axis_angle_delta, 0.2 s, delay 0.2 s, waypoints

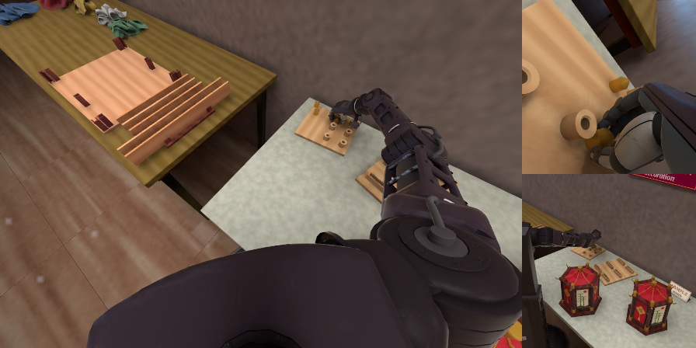R 591 -451 35, 14 -22 -97, 84 54 0, 14, tips 13 25 104, 19 53 105, 5 50 105, -8 33 50, -17 33 45. Base. Camera 114 -17 592, 46 -10 -88, -21 -98 0

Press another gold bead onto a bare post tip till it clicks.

position: -0.2 0.0 0.0; rotation: -0.36 -0.20 0.91 0.9; gripper: 0.0; thumb: 0.0 0.7 -0.2; index: 0.0 -0.4 -0.1; middle: 0.0 -0.5 -0.2; ring: 0.0 0.0 0.0; little: 0.0 0.1 -0.1
base: 0.0 0.0 0.0
